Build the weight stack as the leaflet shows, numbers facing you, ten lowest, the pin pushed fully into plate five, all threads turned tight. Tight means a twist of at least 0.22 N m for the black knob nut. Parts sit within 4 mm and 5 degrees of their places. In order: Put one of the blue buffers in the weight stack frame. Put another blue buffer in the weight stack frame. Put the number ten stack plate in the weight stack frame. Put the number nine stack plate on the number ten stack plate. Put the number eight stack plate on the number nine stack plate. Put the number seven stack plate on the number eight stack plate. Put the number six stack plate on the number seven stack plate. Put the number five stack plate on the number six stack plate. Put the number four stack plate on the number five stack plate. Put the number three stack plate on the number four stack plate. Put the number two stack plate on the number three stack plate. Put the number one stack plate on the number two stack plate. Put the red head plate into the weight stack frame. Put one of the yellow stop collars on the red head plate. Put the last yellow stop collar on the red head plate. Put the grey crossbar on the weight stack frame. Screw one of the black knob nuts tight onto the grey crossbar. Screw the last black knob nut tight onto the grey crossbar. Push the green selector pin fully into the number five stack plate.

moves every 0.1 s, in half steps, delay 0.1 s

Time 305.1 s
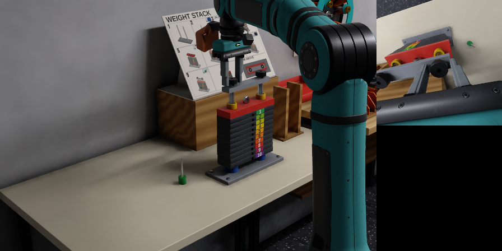C520 R528605619501600500431501428043

R500498498500362500500
R500496496500362500500
R500496498498362500500
R500498498498360500500
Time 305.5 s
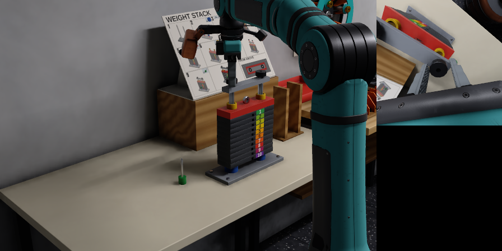C520 R528605619500600501507501400043

R500498498498360500500
R500498498500362500500
R500496498500362500500
R500496498500362500500
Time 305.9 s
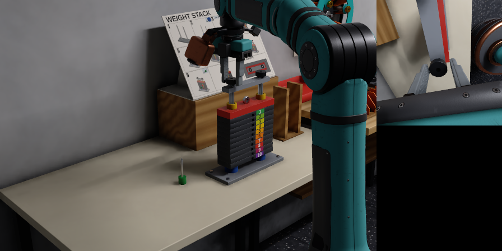C520 R529605619500600500578500438043

R500498498500376500460
R500498496500454500460
R500498496500542500460
R502498496500608498500
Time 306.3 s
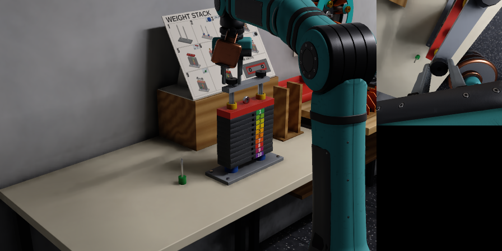C520 R528605619499600500599501489033

R502498496498634500500
R502498496500642500500
R502498496500642500500
R502498496500642500500
